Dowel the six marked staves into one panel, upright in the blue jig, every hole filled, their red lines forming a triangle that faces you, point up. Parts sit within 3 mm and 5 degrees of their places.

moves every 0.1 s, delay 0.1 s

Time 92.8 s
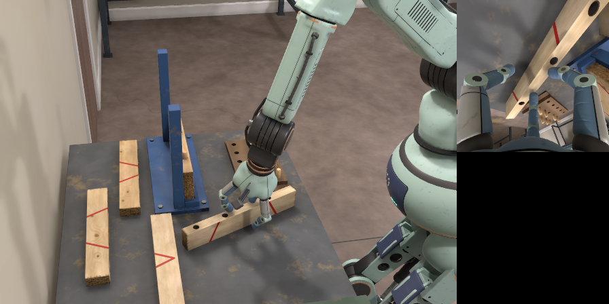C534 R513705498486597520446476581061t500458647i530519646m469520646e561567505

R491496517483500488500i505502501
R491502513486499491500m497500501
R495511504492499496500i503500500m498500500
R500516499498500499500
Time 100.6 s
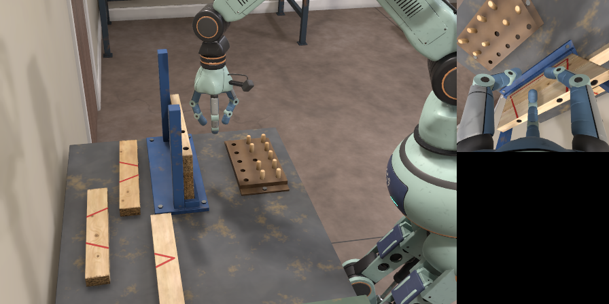C534 R497680547502600494420498440044t500470647i526515647m474515647e563563536

R541526491497475504500
R541526491498475504500
R538526492498477504500
R532525493499481503500
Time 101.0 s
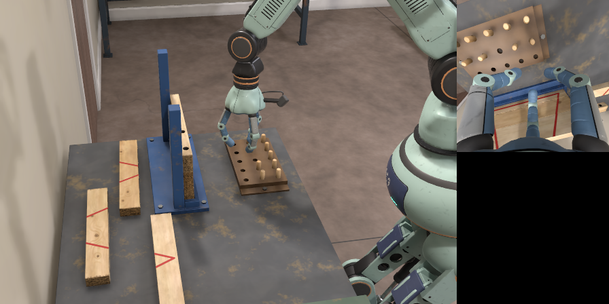C534 R515691543498599490448490415044t500470647i526515647m474515647e567559536

R524523495500486502500
R514521497500491501500
R505517499
R501510500
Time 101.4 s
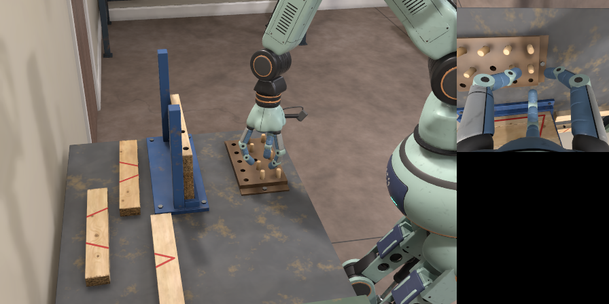C534 R526703541497599488469488406044t500470647i526515647m474515647e564562537

hold
hold
hold
R499508499t500512500i490494500m511494500
R498515499
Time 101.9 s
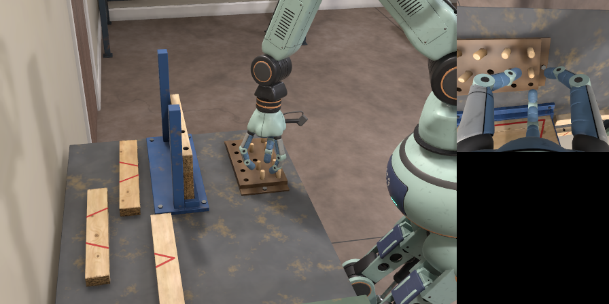C534 R526704541497599488468488406044t500470647i526515647m474515647e563563537

R498515499t500512500i489494500m511494500
R499511500m503498499
R500506500t500505498i494497497m506496497
Rt500505500i496498500m505497500
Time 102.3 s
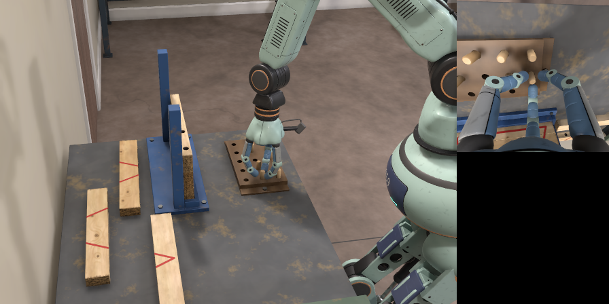C534 R525710541497599488468488406018t500484647i515509647m485509647e559567538

Rt500503498i496497498m505497498
Rt500507497i491495496m509495496
Rt500511494i486492491m514492491
Rt500510495
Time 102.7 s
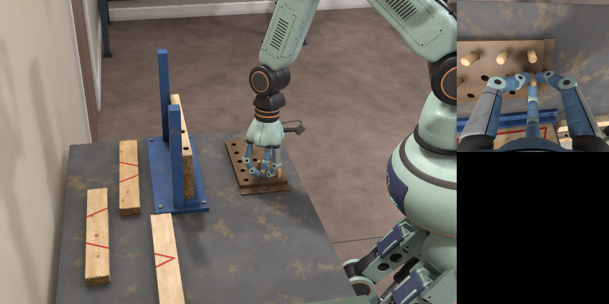C534 R525710541497599488468488406008t500488645i511506645m490506645e559567538

Rm512493492
hold
hold
R500498500
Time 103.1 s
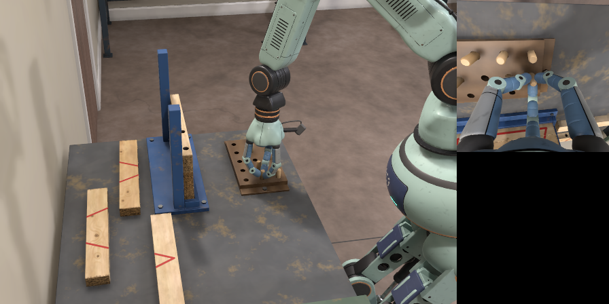C534 R525710541497599488468488406007t500489645i510506645m490505645e559567538

R500491500
R499483499
R491476497499502501500
R482472494498503501500
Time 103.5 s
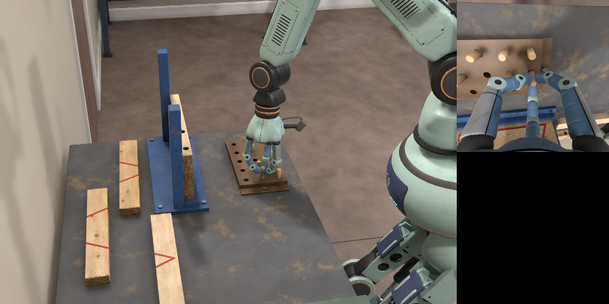C534 R525707540497599488468488406007t500489645i510506645m490505645e561564537

R471468490497505501500
R463464487496506501500
R460463487496507502500
R459463486496507502500
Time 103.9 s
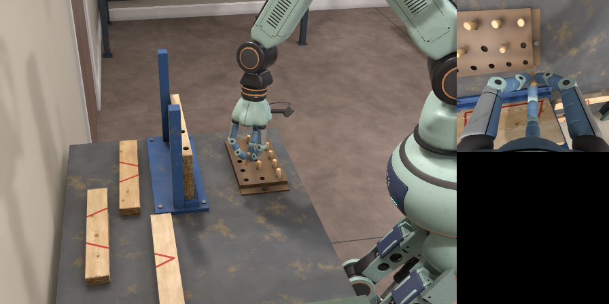C534 R514693536495599485462484409007t500489645i510506645m490505645e566559535

R458463485496507501500
R459464486496507501500
R460467486496507502500
R463472487496506501500
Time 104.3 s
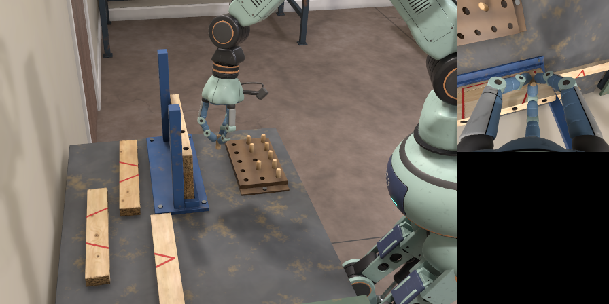C534 R496676530491598480453478414007t500489645i510506645m490505645e567558532

R470482488497504501500
R476492489497503501500
R485502492498502501500
R494508497
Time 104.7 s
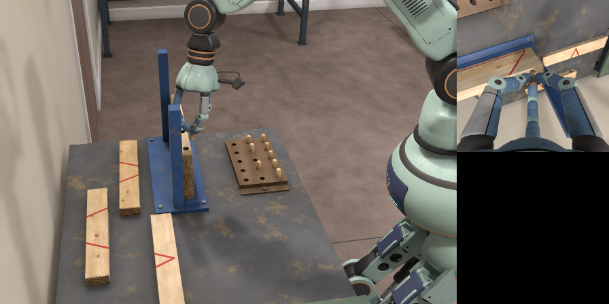C534 R482668524488597477447474419007t500489645i510506645m490505645e563561531

R498506499
hold
hold
hold
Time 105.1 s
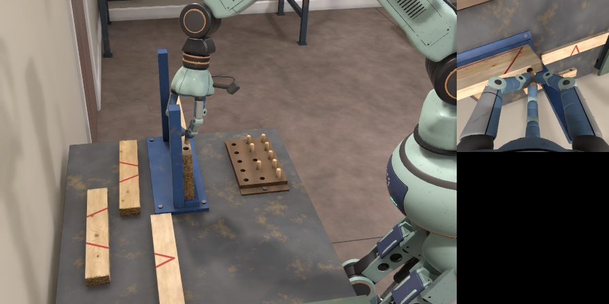C534 R480670523488596476447473420007t500489645i510506645m490505645e562563530

R499504501t500507496i490494494m508495495
R498508501t500506497i492495496m506496496
R498510500t500505498i494496497m505497497
R499509500t500504498i495497497
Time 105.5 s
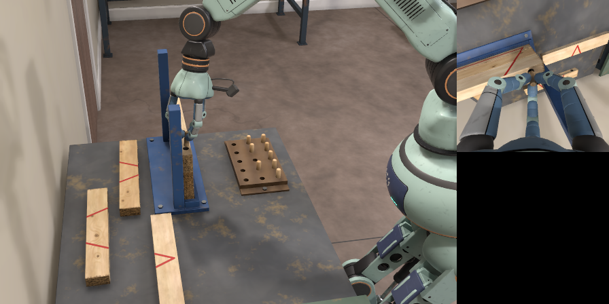C534 R480672523488596476447473420008t500488645i510506645m490505645e561564531

R499507498i495497497m504498498
R498507497t500504498
R498507498i496497498m503498498
R499507499t500503498
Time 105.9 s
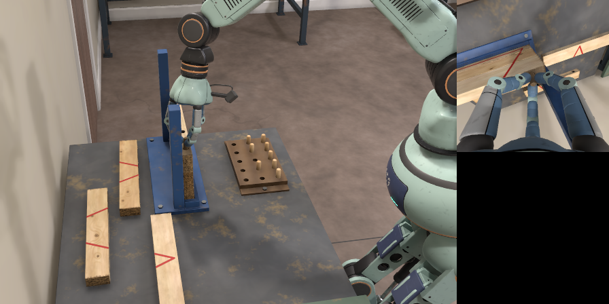C534 R479676523488596476447473420009t500488645i511506645m489505645e559566531

R500505499i496498498
Rt500502499i497498499m502499499
Rt500501500i498499499m501500500
hold
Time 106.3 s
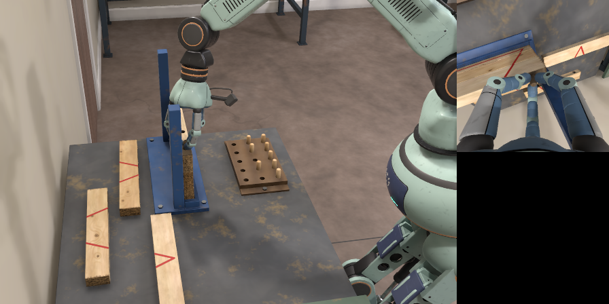C534 R479677523488596476447473420009t500488645i511506645m489506645e558567530

Ri498499499
Ri499499500m501499500
Rt500499500i501500500m499500500
Rt500496500i503501500m497501500
